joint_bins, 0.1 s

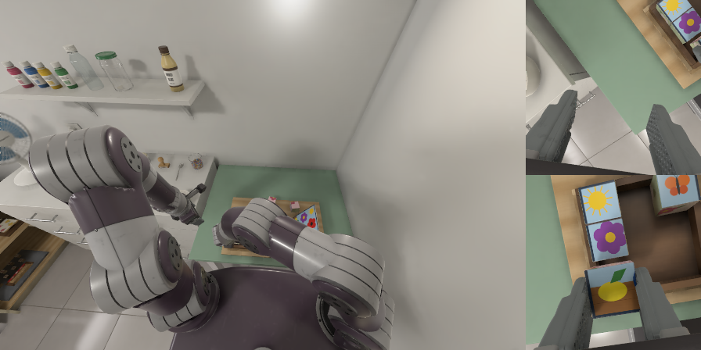R joints -63 29 54 71 -51 23 -70, 314 158 106, 34 1 -94, -1 -100 -1, 41. L joints 28 5 23 134 72 8 31, 336 303 244, 30 0 -96, -72 -65 -23, 66. Torso joints 781. Base. Camera 19 9 874, 65 5 -75, 8 -100 0

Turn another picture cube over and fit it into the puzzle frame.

129 134 127 125 128 127 126 95 128 128 128 128 128 128 128 179 128 128 128 128
